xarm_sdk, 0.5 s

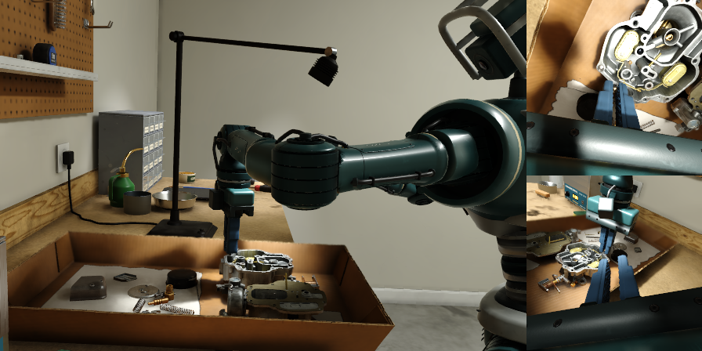R 409 217 178, 6 98 -21, 91 4 42, 12. L 406 396 84, 0 1 -100, -91 42 1, 6. Camera -231 1007 368, 67 -73 -16, -73 -68 6
right.set_servo_cartesian([408.6, 217.2, 178.1, 116.5, -61.8, 152.7])
right.set_gripper_position(95)
left.set_servo_cartesian([405.7, 396.0, 84.0, 179.7, 0.5, -115.1])
left.set_gripper_position(47)

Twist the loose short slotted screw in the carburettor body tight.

right.set_servo_cartesian([408.8, 217.2, 178.0, 116.5, -61.8, 152.7])
left.set_servo_cartesian([405.7, 396.1, 83.2, 179.7, 0.1, -178.0])
left.set_gripper_position(28)
